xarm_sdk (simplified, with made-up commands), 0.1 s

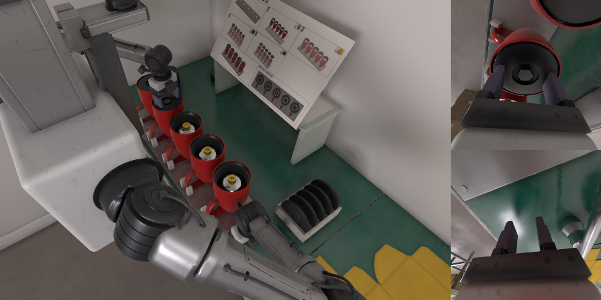R 280 -240 801, 0 0 -100, 99 -15 0, 36. L 337 342 975, -1 0 -100, 98 21 -1, 71. Base. Camera 19 -471 1691, 38 50 -78, 80 -59 0
right.set_servo_cartesian([279.8, -239.8, 801.2, 179.9, 0.1, 81.3])
right.set_gripper_position(328)
left.set_servo_cartesian([337.1, 342.3, 974.9, -179.7, 0.2, 101.9])
left.set_gripper_position(641)
base.move(0.0, 0.0, 0.0)

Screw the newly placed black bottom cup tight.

right.set_servo_cartesian([280.0, -239.6, 801.1, 179.9, 0.1, 81.3])
left.set_servo_cartesian([337.0, 342.4, 974.9, -179.7, 0.2, 131.4])
base.move(0.0, 0.1, 0.0)
